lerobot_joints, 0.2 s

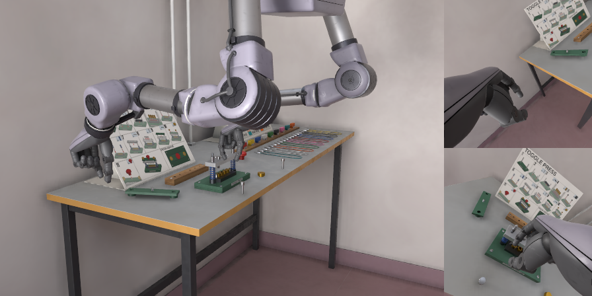R joints -30 -5 112 0 -44 -1, 300 -239 114, 1 7 -100, 100 -4 1, 14, tips 15 26 125, 22 66 126, 5 44 73, -11 40 64, -27 37 58. L joints -23 22 119 31 -57 -4, 353 301 181, -4 -14 -99, -97 26 0, 15, tips 15 -25 124, 22 -67 126, 5 -44 74, -11 -40 66, -27 -38 59. Torso joints 674. Base. Camera -421 1088 496, 48 -85 -23, -87 -49 0
{"right_j1.pos": -30.0, "right_j2.pos": -5.1, "right_j3.pos": 112.1, "right_j4.pos": -0.3, "right_j5.pos": -44.4, "right_j6.pos": -0.6, "right_grip.pos": 14, "right_thumb_x.pos": 14.6, "right_thumb_y.pos": 26.3, "right_thumb_z.pos": 125.0, "right_index_x.pos": 22.2, "right_index_y.pos": 66.1, "right_index_z.pos": 125.8, "right_middle_x.pos": 5.0, "right_middle_y.pos": 43.8, "right_middle_z.pos": 72.9, "right_ring_x.pos": -11.3, "right_ring_y.pos": 40.2, "right_ring_z.pos": 64.4, "right_little_x.pos": -27.0, "right_little_y.pos": 37.3, "right_little_z.pos": 58.5, "left_j1.pos": -22.8, "left_j2.pos": 22.4, "left_j3.pos": 118.6, "left_j4.pos": 31.4, "left_j5.pos": -57.5, "left_j6.pos": -4.4, "left_grip.pos": 16, "left_thumb_x.pos": 15.2, "left_thumb_y.pos": -25.4, "left_thumb_z.pos": 124.1, "left_index_x.pos": 22.3, "left_index_y.pos": -67.3, "left_index_z.pos": 125.8, "left_middle_x.pos": 5.0, "left_middle_y.pos": -43.7, "left_middle_z.pos": 74.3, "left_ring_x.pos": -11.3, "left_ring_y.pos": -39.6, "left_ring_z.pos": 65.8, "left_little_x.pos": -27.1, "left_little_y.pos": -37.7, "left_little_z.pos": 59.0, "t1.pos": 673.9, "forward.pos": 0.0, "left.pos": 0.0, "turn_left.pos": 0.0}

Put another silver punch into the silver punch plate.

{"right_j1.pos": -34.8, "right_j2.pos": -4.0, "right_j3.pos": 111.7, "right_j4.pos": 9.1, "right_j5.pos": -41.0, "right_j6.pos": -12.6, "right_grip.pos": 14, "right_thumb_x.pos": 14.7, "right_thumb_y.pos": 26.0, "right_thumb_z.pos": 125.0, "right_index_x.pos": 21.7, "right_index_y.pos": 66.1, "right_index_z.pos": 125.8, "right_middle_x.pos": 5.0, "right_middle_y.pos": 44.0, "right_middle_z.pos": 73.3, "right_ring_x.pos": -11.5, "right_ring_y.pos": 40.0, "right_ring_z.pos": 64.9, "right_little_x.pos": -27.3, "right_little_y.pos": 37.3, "right_little_z.pos": 58.9, "left_j1.pos": -22.8, "left_j2.pos": 22.4, "left_j3.pos": 118.6, "left_j4.pos": 31.4, "left_j5.pos": -57.4, "left_j6.pos": -4.4, "left_grip.pos": 16, "left_thumb_x.pos": 15.3, "left_thumb_y.pos": -25.7, "left_thumb_z.pos": 124.2, "left_index_x.pos": 22.7, "left_index_y.pos": -67.4, "left_index_z.pos": 125.8, "left_middle_x.pos": 5.0, "left_middle_y.pos": -43.7, "left_middle_z.pos": 74.4, "left_ring_x.pos": -11.4, "left_ring_y.pos": -39.6, "left_ring_z.pos": 65.9, "left_little_x.pos": -27.1, "left_little_y.pos": -37.7, "left_little_z.pos": 59.1, "t1.pos": 673.9, "forward.pos": 0.0, "left.pos": 0.0, "turn_left.pos": 0.0}
